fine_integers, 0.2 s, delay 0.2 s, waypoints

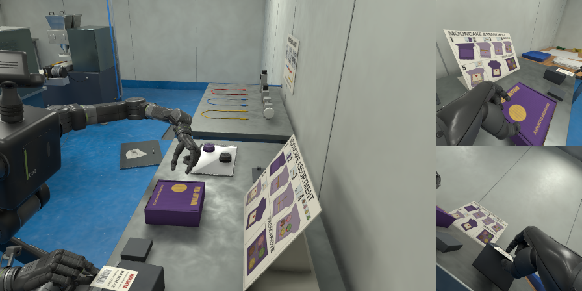R 448 -375 81, 82 20 -53, 52 13 85, 6, tips 15 31 124, 15 62 125, 6 44 74, -10 40 66, -22 39 60. L 573 90 113, -25 -62 -74, -86 50 -13, 33, tips 15 -14 124, 15 -80 126, 6 -43 74, -10 -40 66, -22 -39 59. Base. Camera 782 -867 656, -7 91 -42, 100 9 2
44790,-37542,8124,14345,18283,10110,618,1511,3135,12422,1543,6153,12490,628,4355,7409,-985,4027,6577,-2170,3904,5990,57252,8984,11299,11955,-21974,6126,3259,1487,-1388,12446,1514,-7956,12554,647,-4338,7438,-1004,-4008,6568,-2179,-3942,5940,0,0,0

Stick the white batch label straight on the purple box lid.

46261,-37201,8009,14353,18284,10105,624,1488,3113,12410,1503,6181,12492,611,4365,7382,-989,4033,6611,-2125,3879,5933,57257,8939,11307,11874,-22009,6303,3289,1465,-1385,12446,1526,-7965,12553,648,-4341,7414,-1008,-4048,6537,-2128,-3947,5884,57,-34,-1
